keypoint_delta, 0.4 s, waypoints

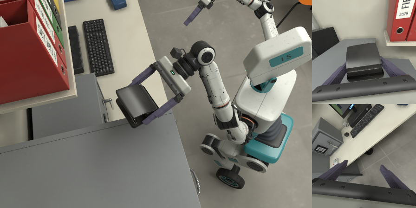R 164 1266 1146, -61 71 -36, 27 61 74, 128. L -76 805 389, -79 38 -49, -53 0 85, 114. Camera 1472, -2 90 44, 100 2 0

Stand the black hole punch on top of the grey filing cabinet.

R500500500 L488525405504499485499499506
